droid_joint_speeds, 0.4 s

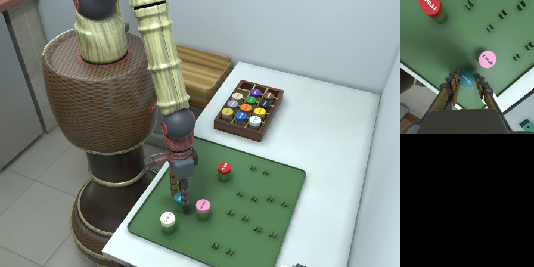R joints 38 29 37 90 0 24 -80, 454 -335 800, 0 0 -100, 66 -75 0, 39. Torso joints 262. Camera 763 -1010 1702, -26 70 -66, 94 35 0

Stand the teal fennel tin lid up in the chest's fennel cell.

[0.00, -0.05, -0.02, 0.03, 0.00, 0.05, 0.00, 0.73, 0.000]
